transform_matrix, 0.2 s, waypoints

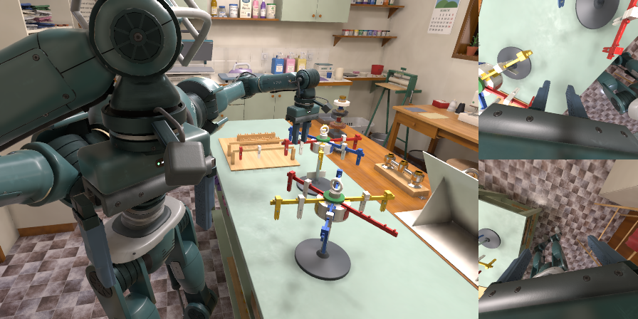R 331 -344 1290, -1 0 -100, -35 -94 0, 110. L 326 420 1135, 0 0 -100, -54 -84 0, 32. Base. Camera 503 -538 1511, -35 83 -44, 92 40 3
right matrix: 0.936 -0.351 -0.007 0.331 -0.351 -0.936 0.003 -0.344 -0.007 -0.001 -1.000 1.290; gripper: 0.110
left matrix: 0.842 -0.539 -0.004 0.326 -0.539 -0.842 -0.001 0.420 -0.003 0.003 -1.000 1.135; gripper: 0.032
base: 0.000 0.000 0.000

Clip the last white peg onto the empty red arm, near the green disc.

right matrix: 0.936 -0.351 -0.006 0.331 -0.351 -0.936 0.002 -0.344 -0.007 0.000 -1.000 1.290
left matrix: 0.945 -0.326 -0.006 0.287 -0.326 -0.945 0.001 0.477 -0.006 0.001 -1.000 1.129
